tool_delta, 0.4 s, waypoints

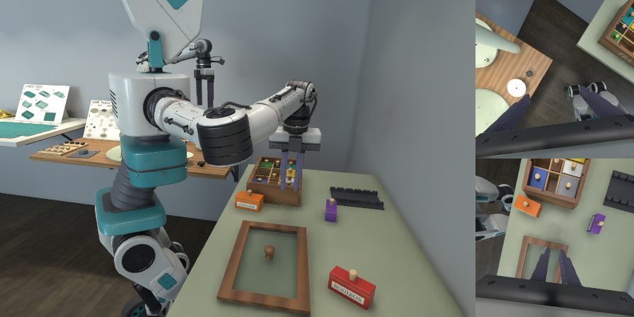R 151 332 748, 0 99 11, 99 1 -11, 24. L -153 204 1389, 0 100 0, 46 0 -89, 128. Camera 480, 1 32 95, 100 -2 0

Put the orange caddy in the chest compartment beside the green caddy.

R608402536500473527518 L500500500
